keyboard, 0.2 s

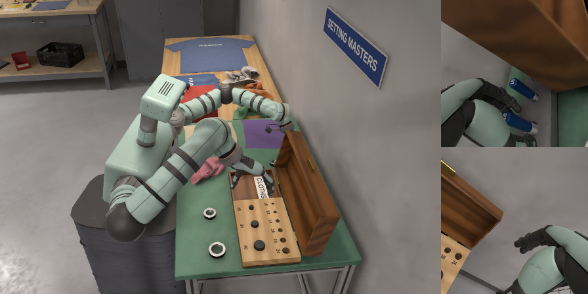R 70 649 680, 0 100 0, 99 0 -16, 81, tips 13 -10 103, 18 89 104, 3 90 105. L 298 943 1185, 0 100 0, -73 0 68, 34, tips 13 -16 104, 18 -62 105, 4 -63 105. Base. Camera 1847, -1 60 80, 100 2 0

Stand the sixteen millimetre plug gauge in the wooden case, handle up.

L> x9 thumb 0 -4 0 index 0 4 0 middle 0 6 0
